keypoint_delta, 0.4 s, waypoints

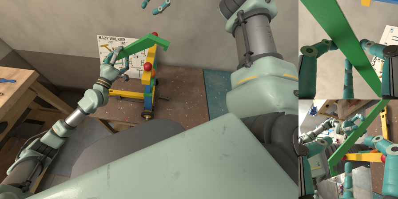R -9 170 515, -65 60 -46, 53 80 29, 69, tips 0 -42 146, 37 21 147, -37 22 146. L -131 336 454, 37 -27 89, 66 75 -5, 43, tips 0 33 147, 24 -14 146, -24 -13 146. Base. Camera 741, 0 86 51, 100 0 0

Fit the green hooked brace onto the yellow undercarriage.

R501499500502503501497496498t500500500i500500500m499500500 L512556486442544521451580526t500490497i499506499m501506499 B500500500
